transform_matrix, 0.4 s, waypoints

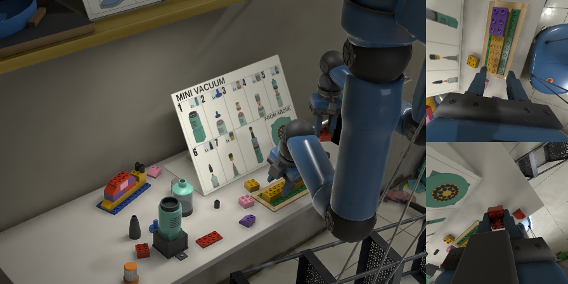R 399 -306 98, 0 0 -100, -72 -70 0, 30. L 381 -34 73, 29 -23 -93, -93 17 -34, 44. Base. Camera -319 1255 1132, 49 -68 -54, -80 -60 3
right matrix: 0.698 -0.716 0.003 0.399 -0.716 -0.698 -0.003 -0.306 0.004 0.000 -1.000 0.098; gripper: 0.030
left matrix: -0.238 -0.926 0.293 0.381 -0.958 0.174 -0.230 -0.034 0.162 -0.336 -0.928 0.073; gripper: 0.044
base: 0.000 0.000 0.000

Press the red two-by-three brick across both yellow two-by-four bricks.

right matrix: 0.324 -0.946 0.004 0.425 -0.946 -0.324 0.003 -0.208 -0.001 -0.005 -1.000 0.101; gripper: 0.018
left matrix: -0.297 -0.810 0.506 0.351 -0.906 0.071 -0.418 -0.009 0.302 -0.582 -0.755 0.096
